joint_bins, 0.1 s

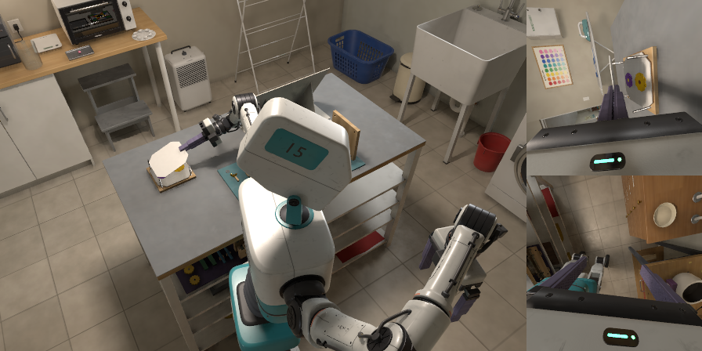R joints -16 138 46 100 140 -98 41, 359 -255 1238, 0 0 -100, 0 -100 0, 128. L joints 17 105 -110 63 -71 79 -129, -243 705 974, -93 -19 -31, 29 11 -95, 1. Torso joints 388. Base. Camera -109 -649 2132, 11 69 -72, 98 -19 -4

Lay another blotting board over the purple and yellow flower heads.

128 128 128 128 128 128 128 255 128 123 124 125 132 125 128 0 128 128 128 128
